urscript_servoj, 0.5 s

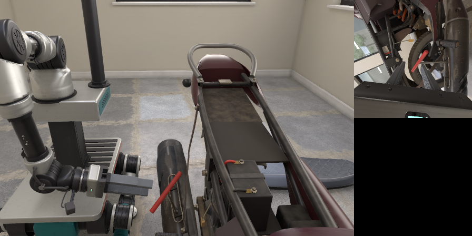R joints -7 70 7 114 -84 -69 -64, 350 350 615, -9 96 -25, -48 -26 -84, 54. Torso joints 10. Camera 988 416 1145, -90 3 -43, 4 100 0
servoj([-0.1187, 1.2152, 0.1211, 1.9953, -1.4708, -1.2083, -1.1241])
rq_move(148)
set_torso([0.010])

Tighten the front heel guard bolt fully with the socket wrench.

servoj([-0.3336, 0.9313, 0.0987, 2.0743, -1.4404, -0.8184, -0.7264])
rq_move(142)
